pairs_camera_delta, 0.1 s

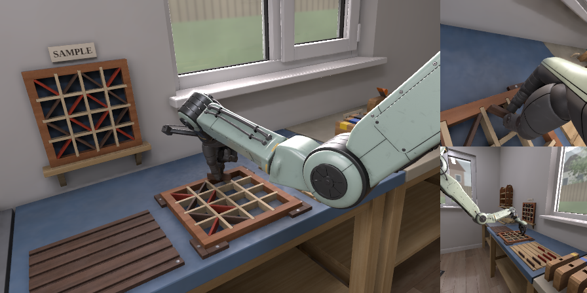R -2 75 911, 9 90 42, 38 -42 82, 0, tips 20 46 148, 22 66 150, 8 54 76, -13 52 67. Base. Camera 449, -9 -93 -37

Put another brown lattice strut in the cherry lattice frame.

position x=+1 y=+1 z=+0 rotation rx=-0.2 ry=+0.8 rz=-2.1 grip=+1 thumb thumb_x=+1 thumb_y=+11 thumb_z=-3 index index_x=+1 index_y=-11 index_z=-4 middle middle_x=+0 middle_y=+0 middle_z=+0 ring ring_x=+0 ring_y=+0 ring_z=+0 | base forward=+0 left=+0 turn_left=+0.0
